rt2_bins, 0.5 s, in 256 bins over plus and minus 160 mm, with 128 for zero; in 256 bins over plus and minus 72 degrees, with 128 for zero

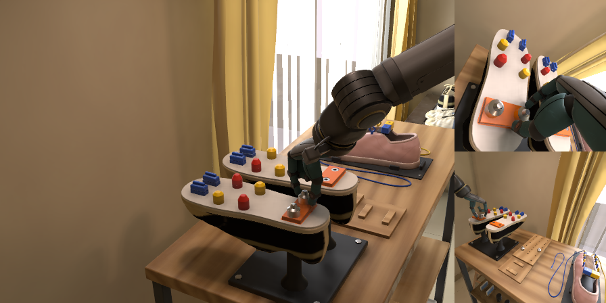R 481 183 181, -1 0 -100, 88 -48 0, 16, tips 16 19 104, 13 59 106, 6 37 58. Base. Camera 168 875 612, 50 -76 -42, -85 -53 -6

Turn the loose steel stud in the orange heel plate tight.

0 128 127 128 128 129 202 204 127 129 128 128 128 128 128 128 130 128 128 128
